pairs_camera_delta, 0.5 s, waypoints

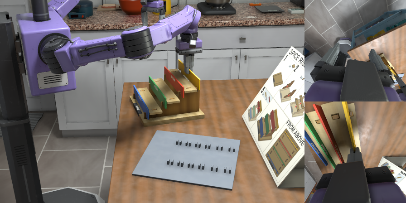R 145 -127 1553, 3 91 42, 97 -13 22, 4. L 5 -365 1881, 2 91 42, 78 24 -58, 94. Base. Camera 689, -2 -91 -41

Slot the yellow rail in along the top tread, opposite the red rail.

R: position x=+1 y=+26 z=+11 rotation rx=+0.2 ry=-0.1 rz=+0.0 grip=-4 | L: position x=+0 y=+0 z=+0 | base forward=+0 left=+0 turn_left=+0.0
